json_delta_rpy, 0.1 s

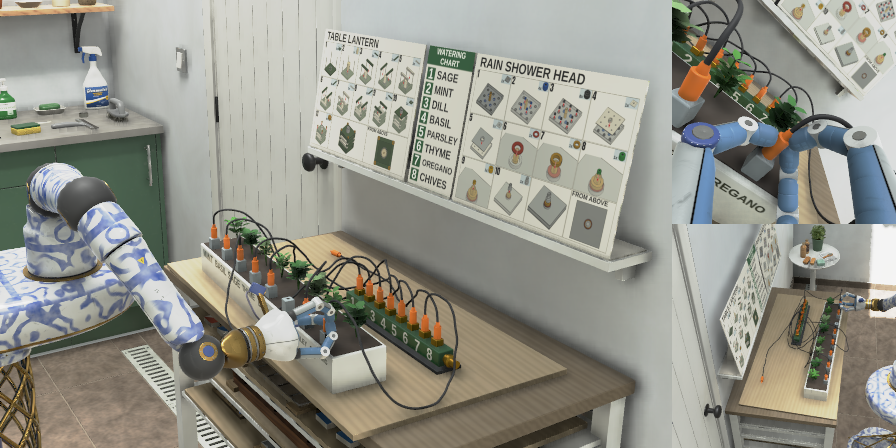R 378 -545 978, 100 3 0, 3 -98 19, 7, tips 0 -14 133, 8 8 131, -4 8 131. Base. Camera -369 -1752 1623, 51 80 -31, 85 -53 0

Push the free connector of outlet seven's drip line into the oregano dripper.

{"arm": {"grip": 0.00}}
